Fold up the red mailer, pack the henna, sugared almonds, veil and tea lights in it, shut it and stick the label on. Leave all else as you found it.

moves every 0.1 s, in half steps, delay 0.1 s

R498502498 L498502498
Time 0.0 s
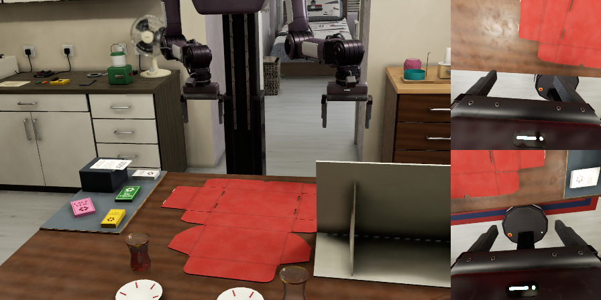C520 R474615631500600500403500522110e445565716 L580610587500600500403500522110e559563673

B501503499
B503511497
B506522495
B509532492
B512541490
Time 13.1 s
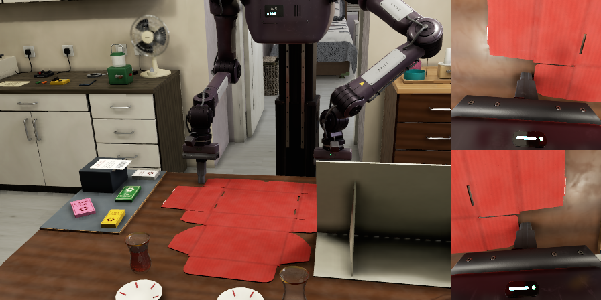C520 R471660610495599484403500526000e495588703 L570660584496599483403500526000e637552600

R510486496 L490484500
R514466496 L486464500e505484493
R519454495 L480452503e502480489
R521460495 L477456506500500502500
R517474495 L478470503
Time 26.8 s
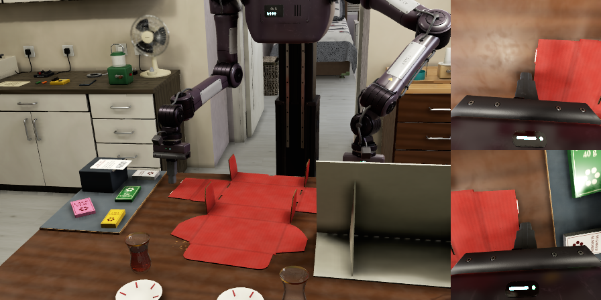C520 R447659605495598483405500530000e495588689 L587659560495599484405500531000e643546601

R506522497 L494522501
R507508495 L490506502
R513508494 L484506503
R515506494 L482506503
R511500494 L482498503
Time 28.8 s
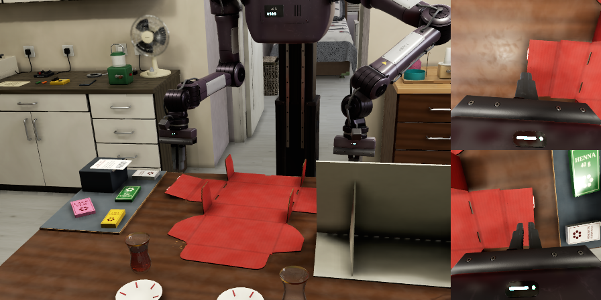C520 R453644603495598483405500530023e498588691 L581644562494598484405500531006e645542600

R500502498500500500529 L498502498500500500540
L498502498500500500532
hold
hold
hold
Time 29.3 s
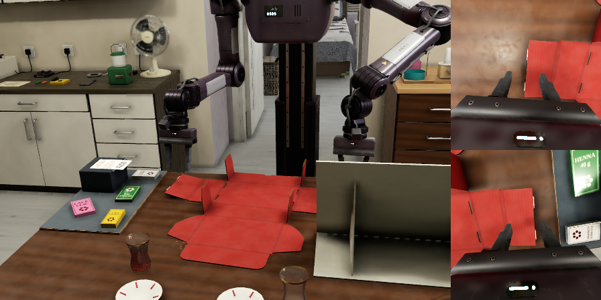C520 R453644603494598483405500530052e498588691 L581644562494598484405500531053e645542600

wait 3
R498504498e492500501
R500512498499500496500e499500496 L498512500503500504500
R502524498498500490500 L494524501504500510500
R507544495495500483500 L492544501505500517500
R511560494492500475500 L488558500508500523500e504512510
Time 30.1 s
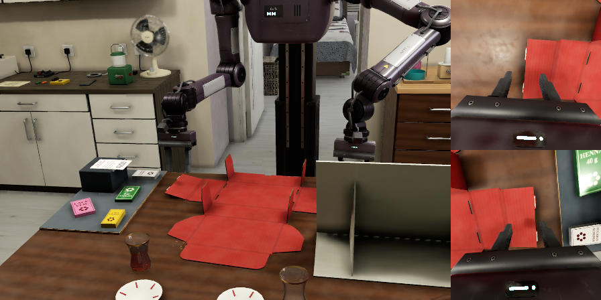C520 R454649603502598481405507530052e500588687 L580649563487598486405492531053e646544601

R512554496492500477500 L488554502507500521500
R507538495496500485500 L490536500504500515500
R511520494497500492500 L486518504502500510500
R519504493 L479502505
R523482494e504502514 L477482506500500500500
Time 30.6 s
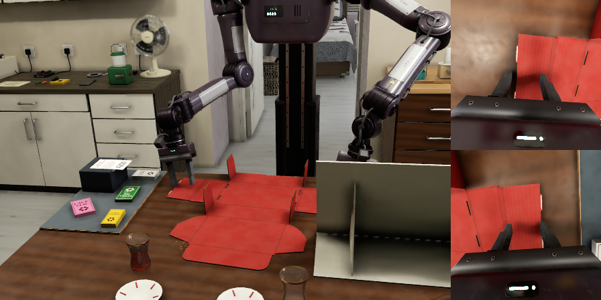C520 R458657601514596477407521530052e505587681 L576657564475596490407479530053e645547602

R523460490502500502500e501502516 L473462506500500498500
R530456487503502508500e500502526 L463454508499500492500
R540460486504500514468 L455458511496500485467
R536478486507500517500 L459478512495500481500
R527500490507500519500 L471500509495500479500
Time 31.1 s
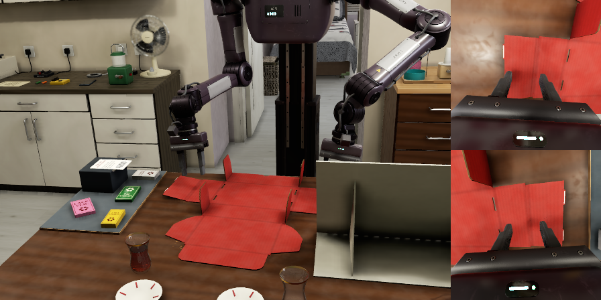C520 R467647598505598480405511531052e501588689 L566647567484598487406489531052e640546598

R511512494505500517500 L486510502495500483500
R498514498504500512500 L499510496496500486500
R494510501503500506500 L507508495497500492500
hold
hold
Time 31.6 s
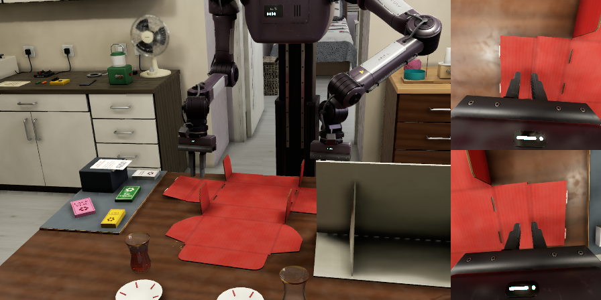C520 R468649598495599484405500531020e492588693 L566649567494598483405500531020e635548596

R500502498500500500480 L498502500500500500480
hold
hold
hold
hold
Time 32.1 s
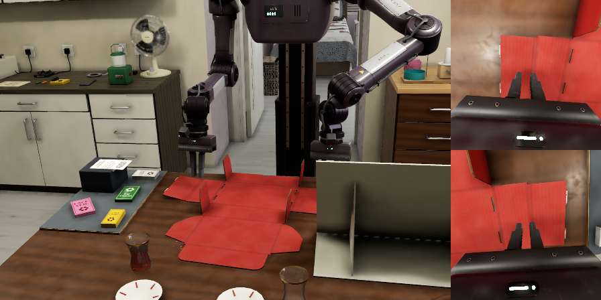C520 R468649598495599484405500531000e492588693 L565649567494598483405500531001e635548596

hold
hold
R500494498 L498496498
R502486498 L496486499
R508472497 L492472501
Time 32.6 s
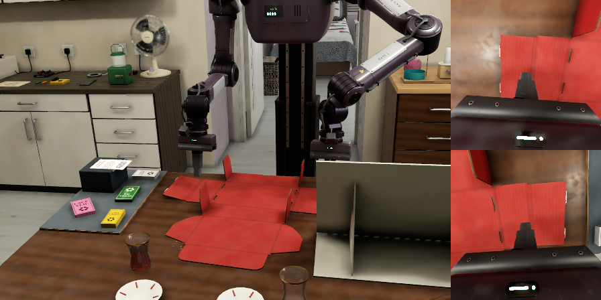C520 R468647598495599484405500531000e493588693 L565647567494598483405500531000e635548596

R514460496 L486458502
R519454493 L479454505e492484487
R525458490 L471458507
R522470488 L473470506
R517482491500500500530 L482482503502500500530
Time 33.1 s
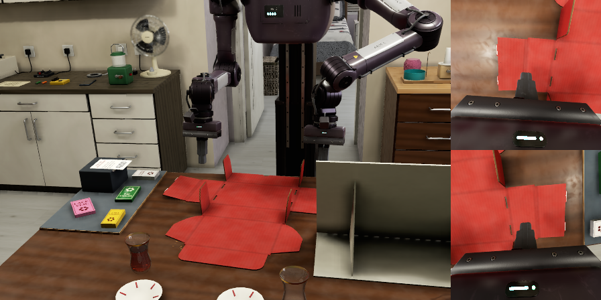C520 R474636596495598484405500531000e495589692 L560636569494598483405500531000e633545593

R510492496 L490492500
hold
hold
hold
hold
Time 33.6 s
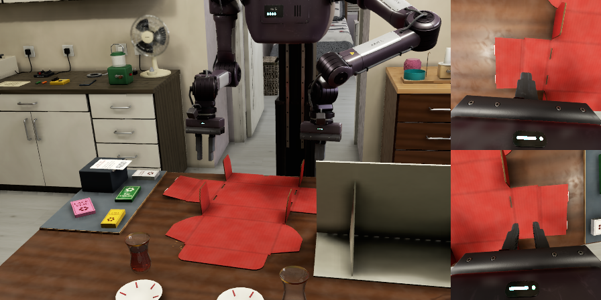C520 R475635596495598484405500531030e495589692 L558635569494599484405499531000e632545593

hold
hold
hold
hold
R498502498
R488502502 L508500497
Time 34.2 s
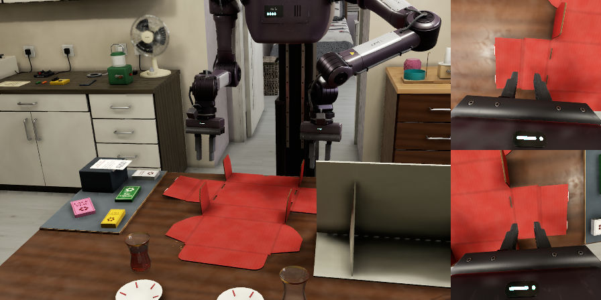C520 R475635596495598484405500531030e495589692 L558635569494599484405499531030e632545593

R476502504 L521500493
R467494507 L534494486
R457486513500500500496 L542486485500500500520
R470482515498500500500 L533480489500504498500
R492482513492500503500 L514480496500508498500
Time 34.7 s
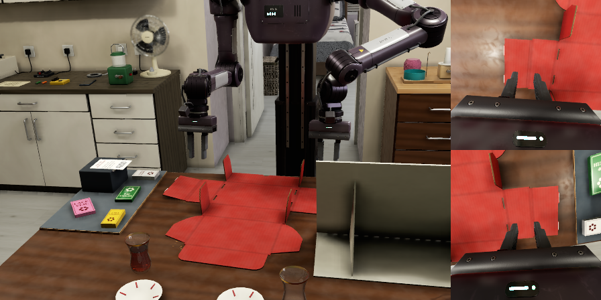C520 R467632599495598483405500531030e498589692 L567632567494599484405500531030e639541595

R521490517485500506500 L492486501497516496500
R548502523477500508500 L479496509497526494500
R563508528471500509500 L472502513497532494500
R567510530467500509500e378452610 L468502513495534495500
R564514536467498509500e357436581 L468502513495534495500
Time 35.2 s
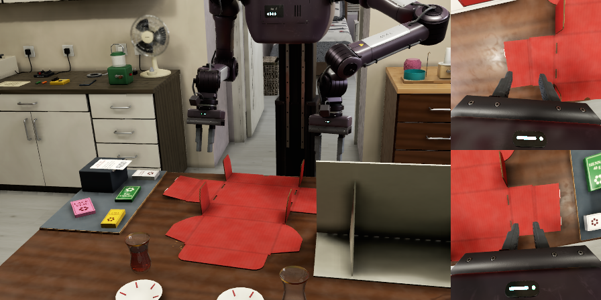C520 R478631605487592464405499531026e481582717 L563629569494598482414504552050e636541593

R554518544467498509500e369434545 L468502513495534495534
R547522551467500509500 L472502513495534493500
R541520554465500510500 L476502512495534493500
R537518553467502511500 L481502507495534493500e484494490
R536516549469502511500 L486502504495534493500e486492490
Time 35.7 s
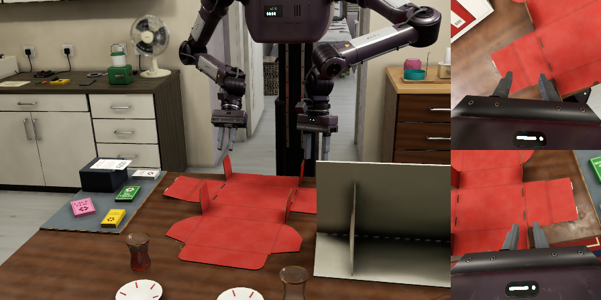C520 R493635619480574436405500530026e463571726 L555629573494598479436512576050e630541591

R530512536475500508500 L490502504495534493500e491494493
R520508521485500504500 L490504504493534493500
R509506509492500503500 L488504502493534491500
R502504502 L488504502494534491500
L488502502493534493500
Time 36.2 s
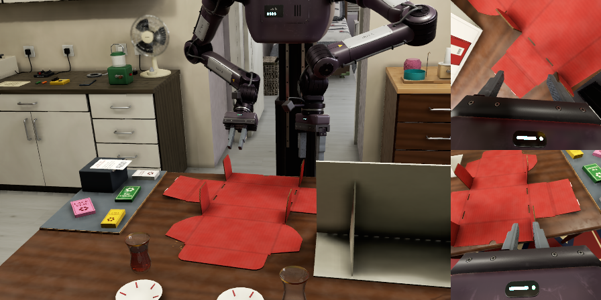C520 R499637626476562425405500530026e467571730 L552629574494597475466521592084e627540589

L490502504493532493500
L492500501495522495500
hold
hold
hold
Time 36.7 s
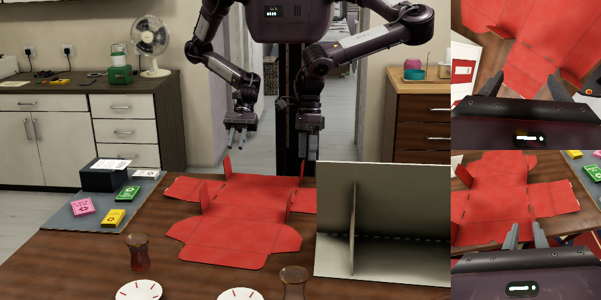C520 R499637626476562425405500531026e467571730 L550629575493596472486527595084e626540588

hold
hold
R500500498 L502504500
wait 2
L496502499497516496500
L490502502495530493500
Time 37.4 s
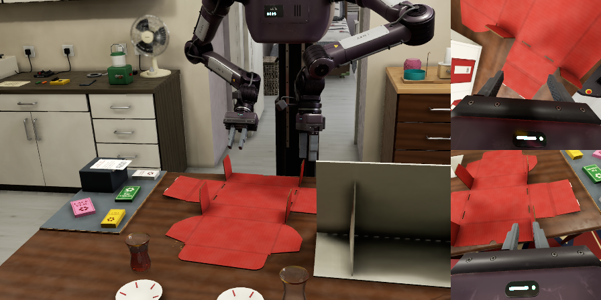C520 R499637626476562425405500531026e467571730 L551630575493596472487527595084e626540588

L486502504493534491500
L488502504493534491500e491488491
L490502502493532493500
L490502502495530493500
L492502501497522494500
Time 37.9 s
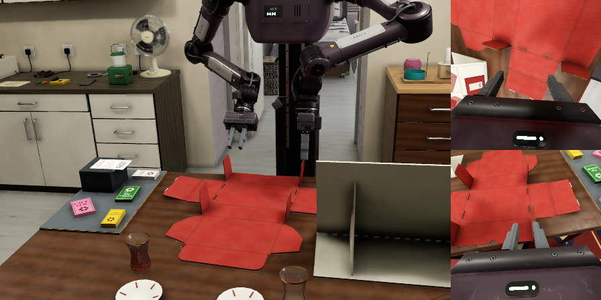C520 R499637626476562425405500531026e467571730 L548630577491594468520533592084e624538587

L494500499498514498500
hold
hold
hold
R497500496502500498514 L502504498500494500476
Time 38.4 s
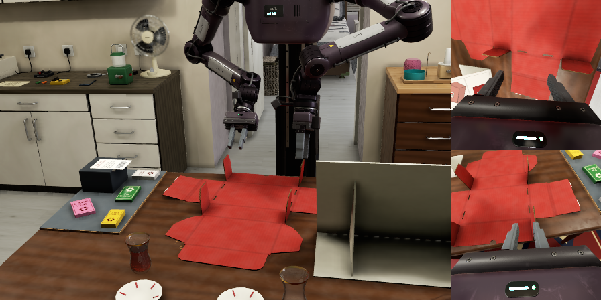C520 R499637626476562425405500531026e467571730 L547629577489594468529534589084e624537587

R493500493504500497500 L504504497502488502500
R486498488508500499500 L505502495505480505500
R481494483512500498500 L509502493507472507500
R474492476515500496500 L511502492507468507500
R469492472517498493500 L511502492507466507500
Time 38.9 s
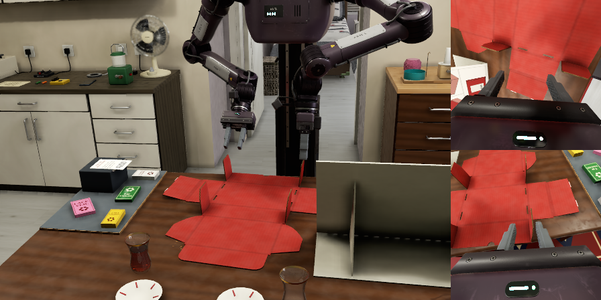C520 R495636624477568430405500531040e464571728 L549630576491595470511531594067e625539588

R467490471519498493500 L511502492507466507500
R467488471521500493500 L509502491507466507500
R467488471521500493500 L509502493507464509500
R467488469521498493500 L511502492509464509500e511500504
R465490469521498493500 L511502492509466509500e509496503
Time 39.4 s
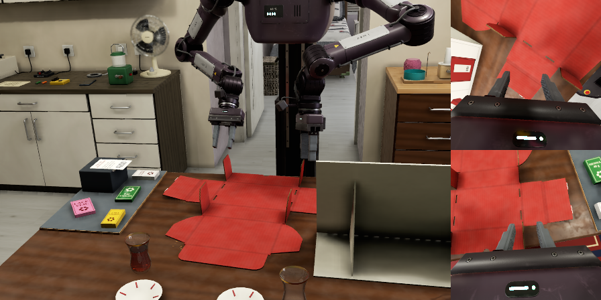C520 R486632616483581444405500530040e458569723 L552630574494596474476524594060e627540589

R461492470521498493512 L511502492507466507500
R457500472521498491500 L511502492507464507500
R454506475519498489500 L511502492507466509492
R450512476519498489500 L515506490507466509500
R446518478518498487500 L516508487507466509500
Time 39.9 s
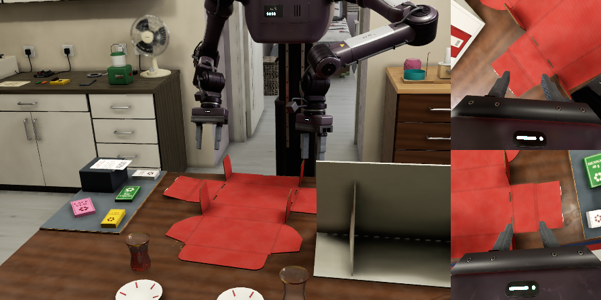C520 R473632608492592461404504529052e486584715 L556630572494598480442513580060e630541591

R448520476516498487500 L522512486508466511500
R450520476516498487500 L526516486508466513500
R448518478516498487500 L530518485508466513500
R452520479514498486500 L530518485508468513500
R457528485512498488500 L528518485508468513500
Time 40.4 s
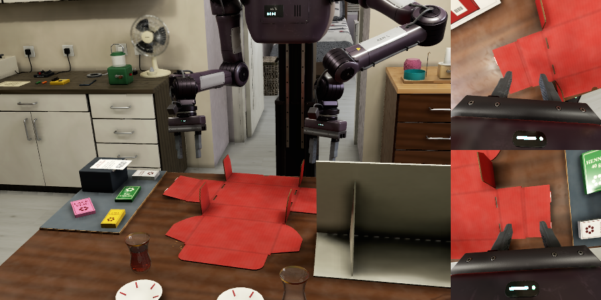C520 R460636602504596474405512529052e502588683 L562633569489598484420501560052e639541596

R462536490508500489500 L528518485510468511500
R467546497503500491500 L528518483508468511500
R474554502499500492500 L528524485508470513500
R484554503 L530544487508478515500e523500519
R492550499497500496500 L530566485506488513500
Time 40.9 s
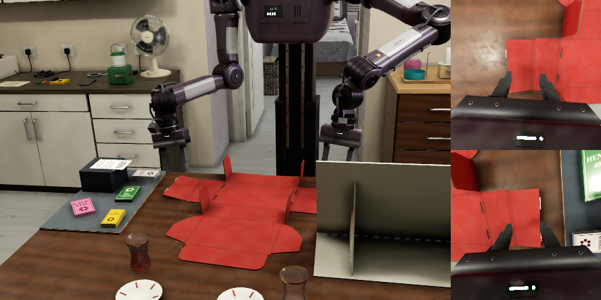C520 R451648601514597478406520529052e492588679 L570639565481597488407486533052e646542601

R498544500500500498500 L521576491504496510500
R500536500 L510576496501498506500
R500526498 L500560498501500504500
R502516498 L494538501
R510506496 L486516502
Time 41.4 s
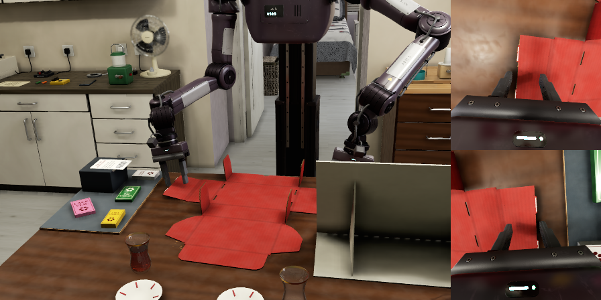C520 R451657601515596478406521528052e488588682 L574657564475596490407479529052e644548603

R519496493 L479500505
R525474490 L475478506500500498500
R527456490500500502500 L469458507500500498500
R544456485501500506500 L451454512497500494500e487490484
R554468481504498512467 L446462515496500486467e468498475
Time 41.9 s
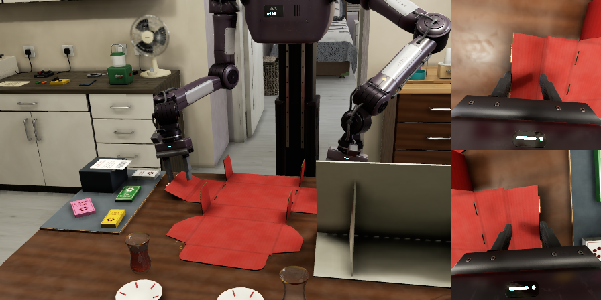C520 R456650600512597478406518529053e494588683 L569651565478597489406482529053e642547600

R546488483507498517500 L454482513495502483500
R531504489507500519500 L469500507495500481500
R514512496504500515500 L488508502495500483500
R498512500502500512500 L502508498496500488500
R496510501 L504506497499500494500
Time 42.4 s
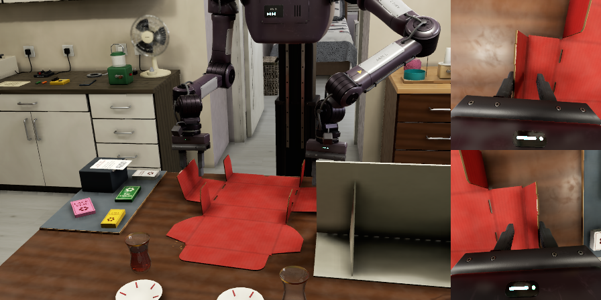C520 R464648597496598483404502529031e486588691 L562648568493598484404498530027e632550596

L500504498
hold
hold
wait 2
R500502498502500500480 L498504498500500500480
hold
